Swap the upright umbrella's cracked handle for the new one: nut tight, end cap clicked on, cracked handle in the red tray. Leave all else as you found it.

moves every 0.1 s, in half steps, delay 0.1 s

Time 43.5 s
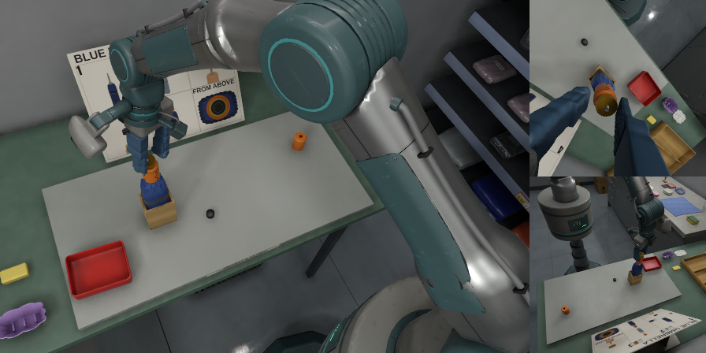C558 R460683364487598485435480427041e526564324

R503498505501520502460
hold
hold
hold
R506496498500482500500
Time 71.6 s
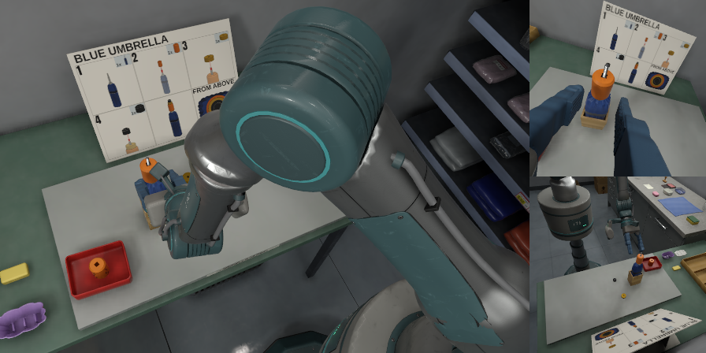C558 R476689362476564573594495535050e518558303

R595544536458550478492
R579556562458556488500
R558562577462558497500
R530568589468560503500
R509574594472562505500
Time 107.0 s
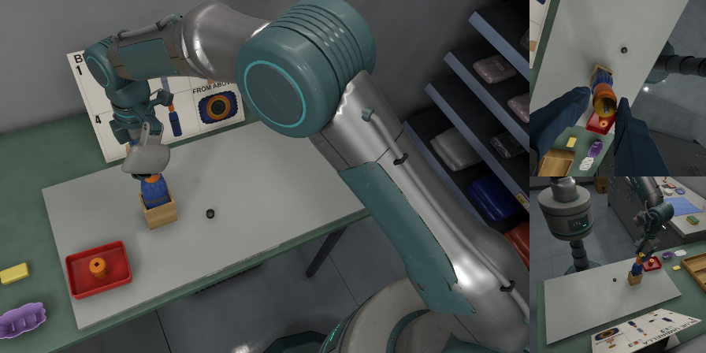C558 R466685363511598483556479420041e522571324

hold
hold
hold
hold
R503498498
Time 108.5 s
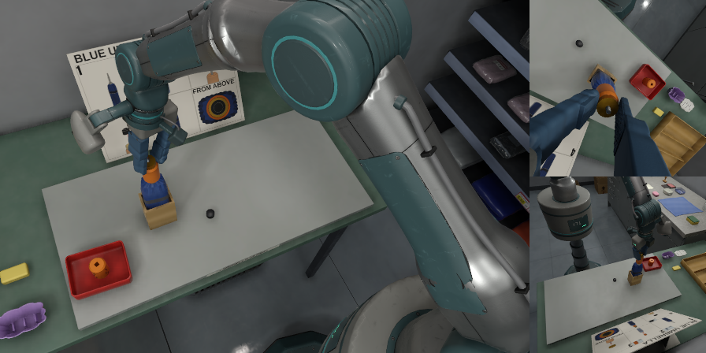C558 R460685365484598487424479438029e527564324

R497498514501624502500
R500498514503618501500
R504498512503612501500
R505498511501608502500
R506498513501604502500
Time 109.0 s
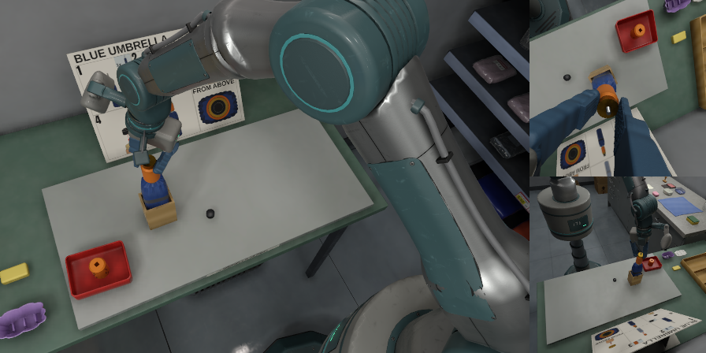C558 R460685369481598507408480534027e528559320

R508498512503592501500
R506500505503556501500
R503500501
R502500499501506502500
hold
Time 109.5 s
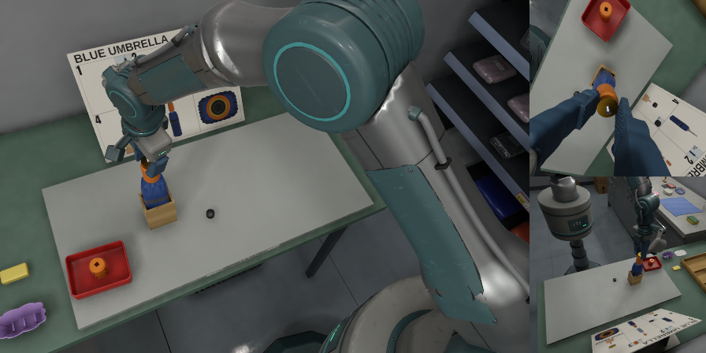C558 R461684370487598516436480574028e526559317

hold
R506502501501534502500
R509502503501566502500
R512502504501584502500
R514502503502586499500
R516504501502584499500
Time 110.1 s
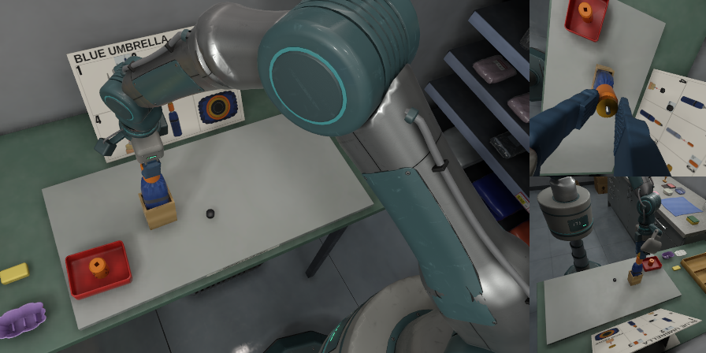C558 R462684371492598519467480592029e525559316

R514504500502578499500
R512504499502552499500
R509504499502524499500
hold
hold
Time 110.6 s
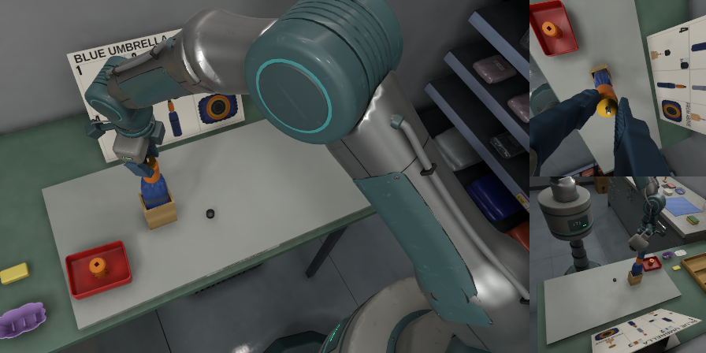C558 R464684372503598520516480597028e523561316

R504504499502502499514
hold
hold
hold
hold
hold
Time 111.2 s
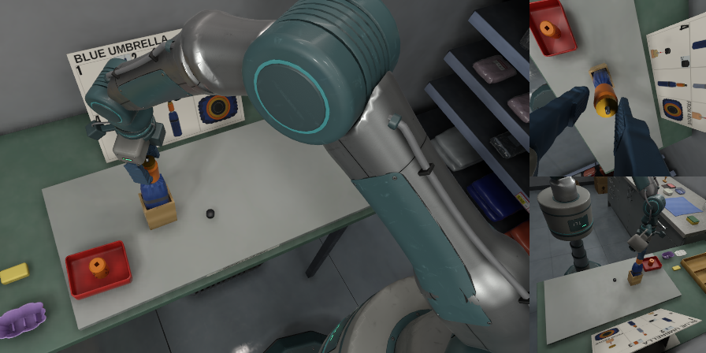C558 R464685372503598521517479596043e523562316

R503494498
R503476501
R503454505497500502500
R505442504486498515500
R510448500476496529500
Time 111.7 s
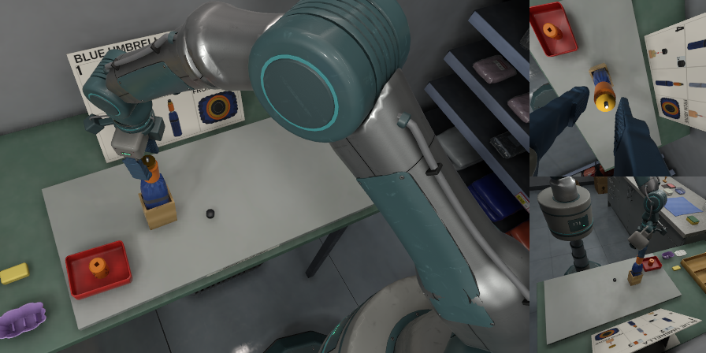C558 R464679372502598519517481597043e524560315

R519474499471496542500
R529504500471496546500
R536530499476500546500
R543544499480506541500
R551558496483512536500
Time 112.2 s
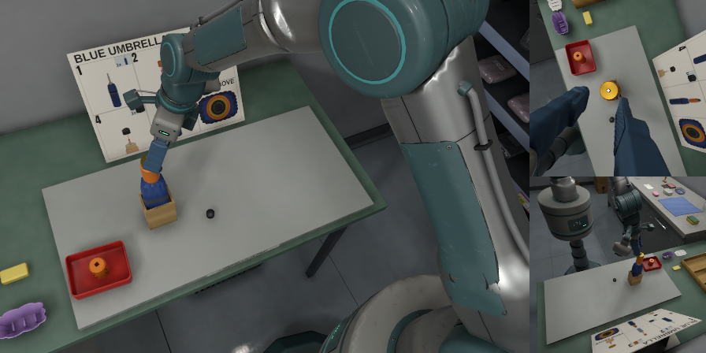C558 R469679372468595498516508598043e538553322

R557568495487514531500
R562580491490516528500
R565586489491518526500
R569596487491520526500
R567600488493524529500
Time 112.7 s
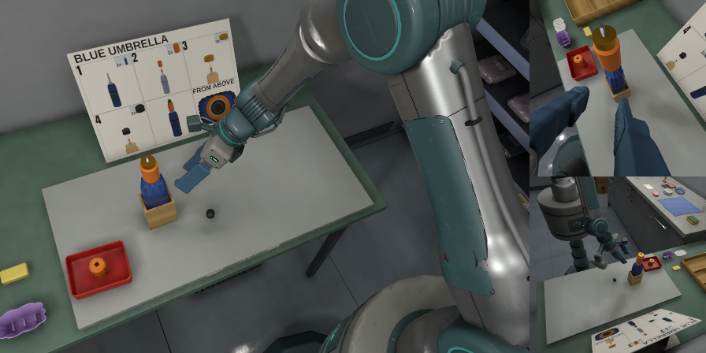C558 R484698371445583494525524594043e545560336

R564606490502528530500
R560604492510530529500
R551598496521530524500
R539588500530528518500
R523570506538522510500
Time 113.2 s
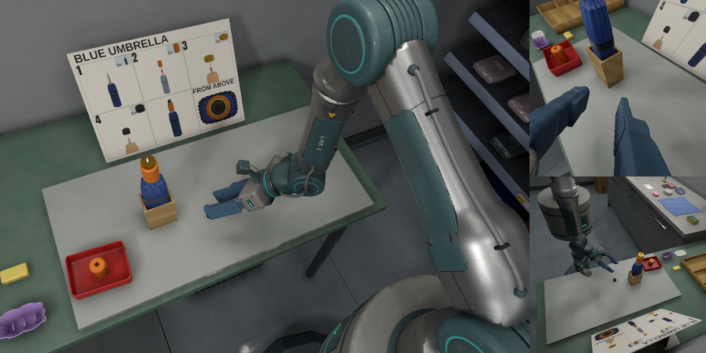C558 R499725370427567514541526588043e549584354

R510554508542514500500
R498534508535508495500
R492520506525504495500
R492506503515502497500
hold
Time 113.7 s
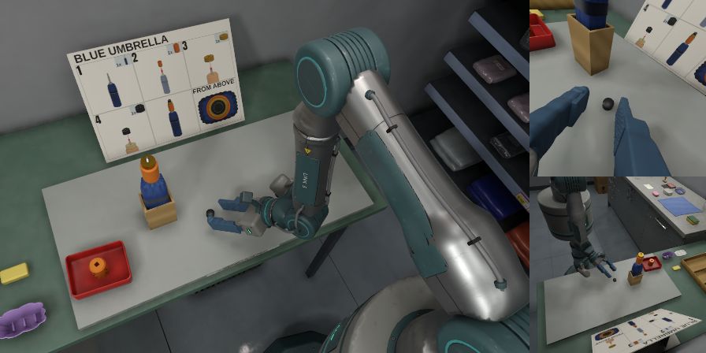C558 R501736372430560538549501587043e542603357

hold
hold
hold
R496498498
hold
hold
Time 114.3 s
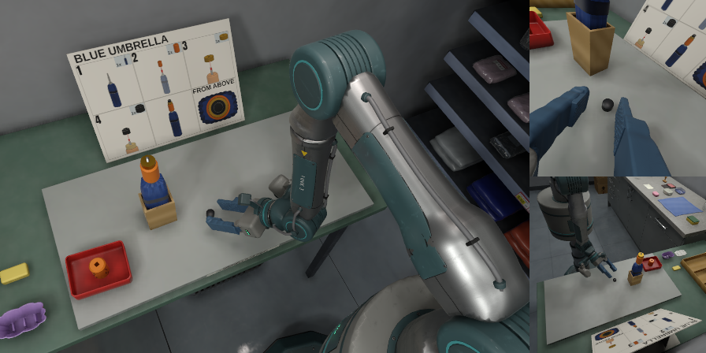C558 R501736372430560539549500587043e541604356

hold
R489510505
R479522512500498500500
R473530514
R476526511
R477522506
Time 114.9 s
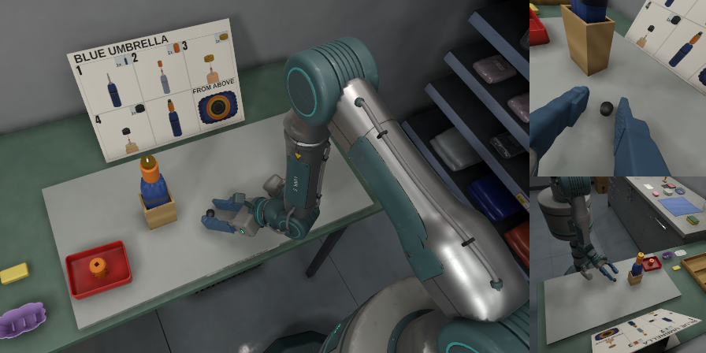C558 R497740374430560539548500588043e539608356

R482516502
R488508501
R497502499
hold
R502498496500500500460
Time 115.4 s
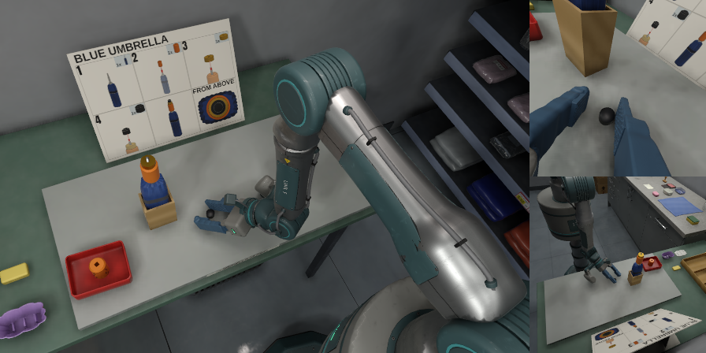C558 R493744376430560539548500588043e536611355

R501498497500500500460
R501498497500500500460
R499498498500500500462
hold
hold
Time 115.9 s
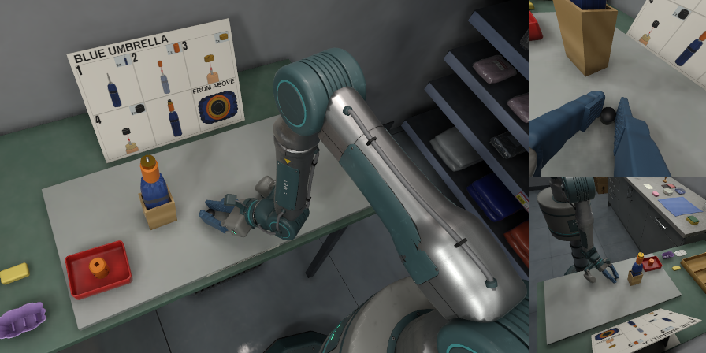C558 R493744376430560539548500588020e536611355

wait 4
R503498498
hold
hold
R502498499
hold
hold
R499468498
R498436497
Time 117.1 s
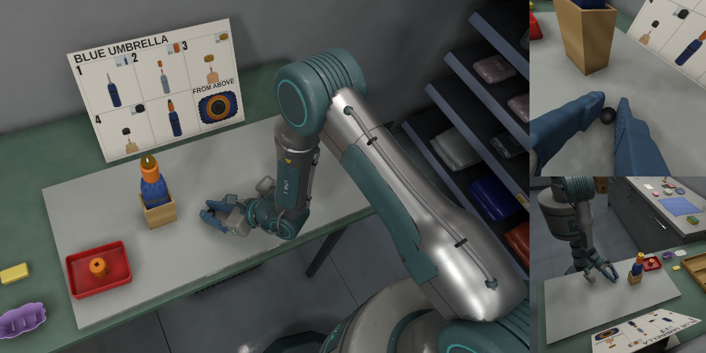C558 R493744376430560539548500588020e536612355

R487396492499496503500
R476374483498492504500
R463358482495490503500
R456354482493488500500
R456354482494488499500
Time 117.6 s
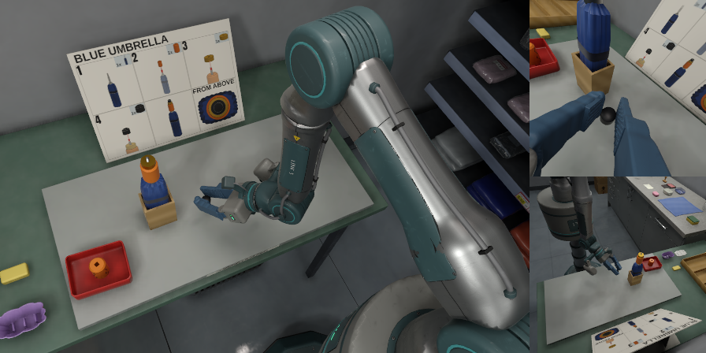C558 R489719373427559535545503589020e537587349

R459356482498488497500
R463366482501490497500
R464378483504492499500
R467400487506494501500
R469420490506494501500
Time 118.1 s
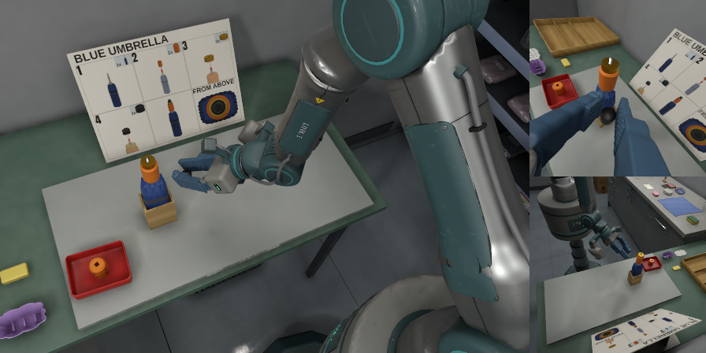C558 R479685369426561528537503593020e543555330

R475446495504496502500
R480466499504498502500
R487484499
hold
hold
